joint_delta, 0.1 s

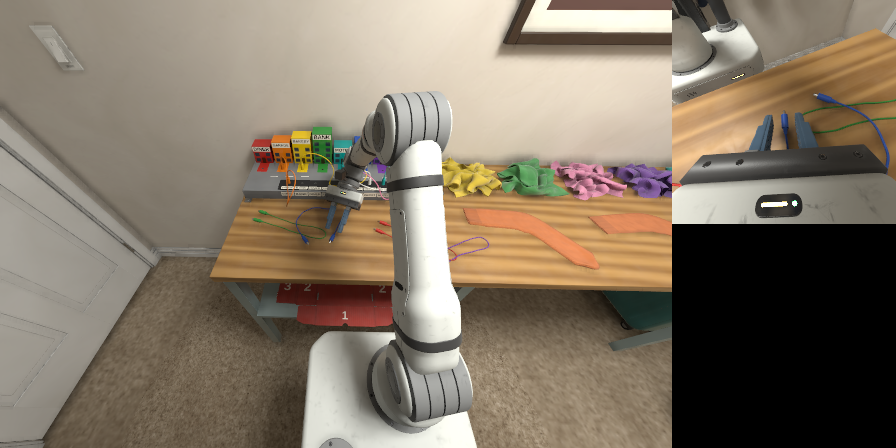R joints -10 38 98 25 92 23, 449 165 40, -73 30 -61, 38 92 -1, 30. Torso joints 350. Base. Camera 1 151 578, 65 1 -76, 2 -100 0

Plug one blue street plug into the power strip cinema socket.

R496511515503478485500 B500500500
